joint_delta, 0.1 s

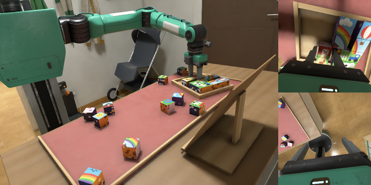R joints 116 45 -90 107 -67 102 -116, 515 -199 330, 0 0 -100, 0 -100 0, 110. L joints 71 94 -81 94 90 -80 85, 428 674 51, -1 0 -100, 100 -8 -1, 49. Torso joints 587. Base. Camera 1077 72 385, -83 38 -41, 46 88 -11

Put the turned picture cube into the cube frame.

L500500500500500500500505
